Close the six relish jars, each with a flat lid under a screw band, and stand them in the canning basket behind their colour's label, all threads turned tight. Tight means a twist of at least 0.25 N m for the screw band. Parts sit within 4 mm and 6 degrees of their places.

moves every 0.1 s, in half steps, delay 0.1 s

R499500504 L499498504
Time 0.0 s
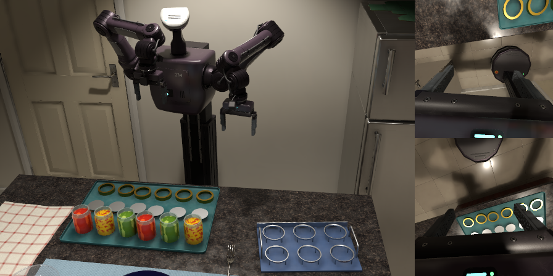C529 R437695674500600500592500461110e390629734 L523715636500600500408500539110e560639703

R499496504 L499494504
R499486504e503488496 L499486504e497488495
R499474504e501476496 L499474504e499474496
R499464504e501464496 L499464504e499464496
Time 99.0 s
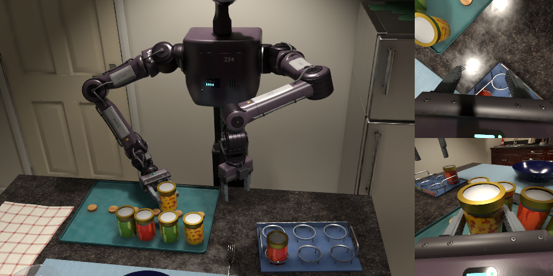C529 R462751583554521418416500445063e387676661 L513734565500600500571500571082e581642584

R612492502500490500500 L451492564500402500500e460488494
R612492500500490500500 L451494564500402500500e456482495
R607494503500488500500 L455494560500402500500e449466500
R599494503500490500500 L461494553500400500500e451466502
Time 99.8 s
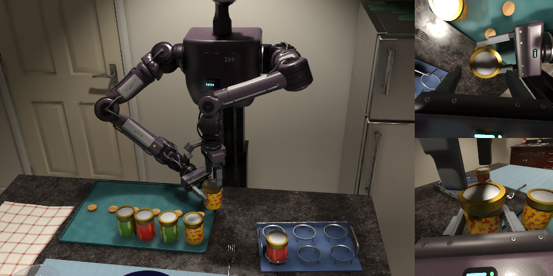C529 R499750582563521426424500435063e399688646 L497732585500600500460500592082e565634584

hold
hold
hold
hold
L504518499
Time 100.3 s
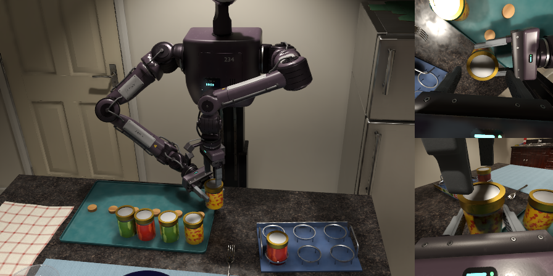C529 R499750582563521426424500435063e399688646 L497732585500600500460500591082e565634584

L505534497
L504538499
L504532501
L502524502
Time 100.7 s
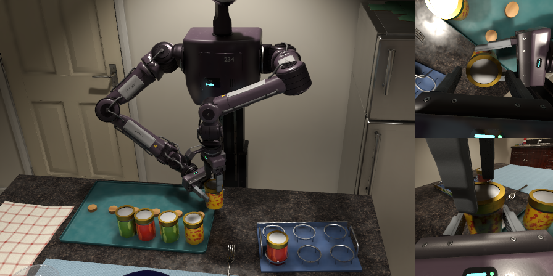C529 R499750582563521426424500435063e399688646 L497740584500600500460500592082e564639583

L502514502
L504506503
hold
hold
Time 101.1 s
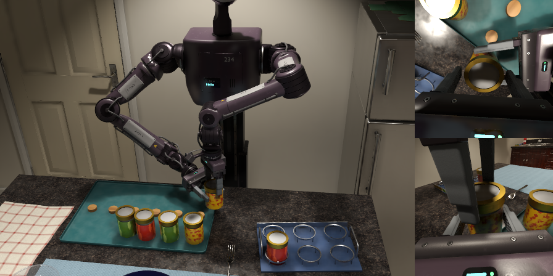C529 R499750582563521426424500435063e399688646 L497742584500600500460500592082e564640583

L502500502500500500474
hold
hold
hold
hold
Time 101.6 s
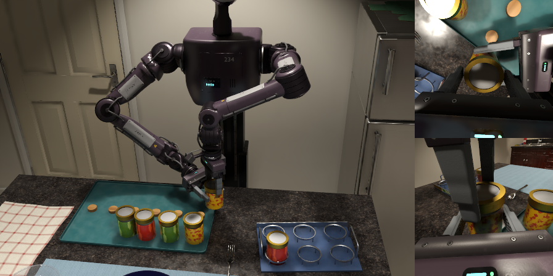C529 R499750582563521426424500435063e399688646 L497742584500600500460500592069e564640583

hold
L504498503500504500500
L504498503500530500500
L504498503500562500500e493480503
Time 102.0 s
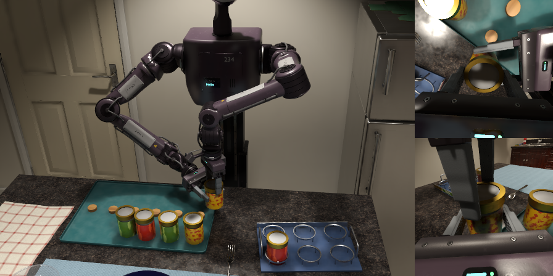C529 R499750582563521426424500435063e399688646 L497742584500600500469500595069e563640583

L502498502500584500500
L502498502500598500500
L502498502500604500500e484468507
L504498503500606500500
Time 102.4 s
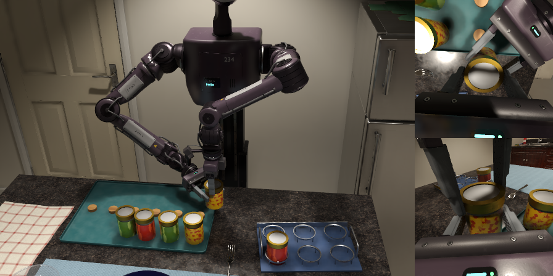C529 R499750582563521426424500435063e399688646 L497742584500600500538500592069e561633584

L504498503500606500500
L504500503500604498500e478470510
L504498503500604498500
L504498503500604498500
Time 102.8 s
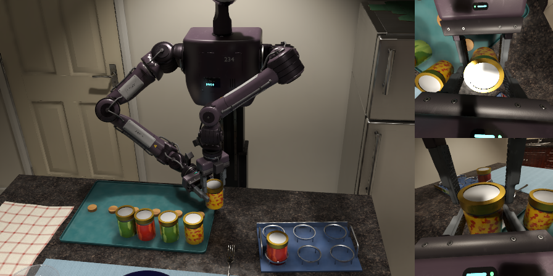C529 R499750582563521426424501435063e399688646 L497742584500600499593501537069e557627586

L504500503500604498500e475470515
L504498503500604498500e479480512
L504498501500606498500
L504498501500606498500e494500501
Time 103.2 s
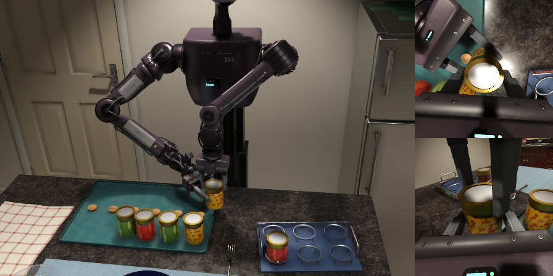C529 R499750582563521426424500435063e399689646 L497742584499600500591500459069e553622589

L504498501500604498500e498504498
L504500501500602498500e496504499
L504500503500592500500
R503496505498494500500 L504498503500574500500e503506496
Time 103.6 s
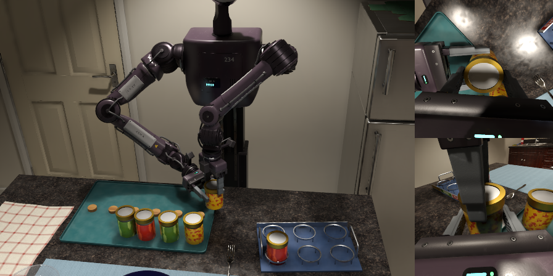C529 R499750582562521424422500437063e399689646 L497743584500600500541500409069e553622589

L504498503500550500500
R504496503500494500500 L502500502500532500500
L502500500500516500500
R505496505
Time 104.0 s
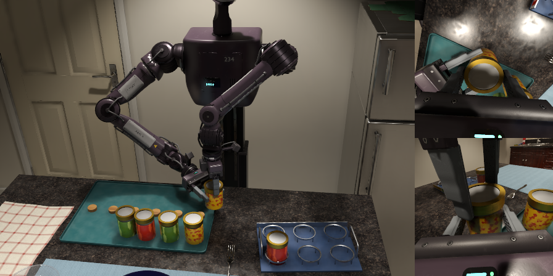C529 R499750582562521425423500436063e399689646 L497743584500600500518500402069e553622588

R505496505
hold
R505498503500496500521
hold
hold
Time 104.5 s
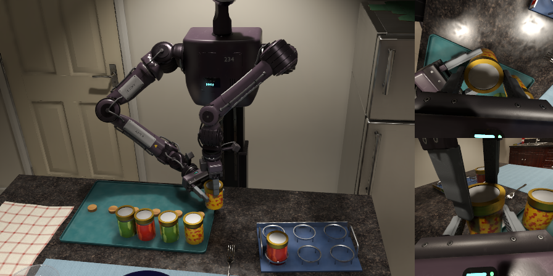C529 R499750582562522425423500436063e399689646 L498743584501600500517500401069e553622588

hold
hold
hold
R501500504 L506492499
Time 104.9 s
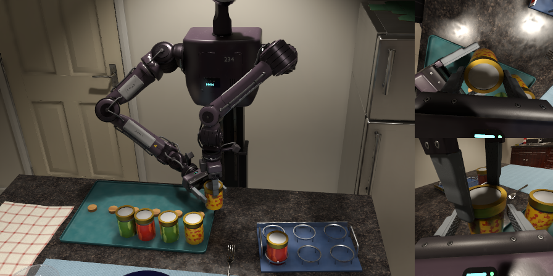C529 R499750582564521426424500435084e399688646 L497743584500600500515500401069e553622588

R498500508 L520482484e525496497
R494498511 L540472465e553500492
R488500510500506500500 L567468448e584506490
R482502509498514500500 L593468435e606514493
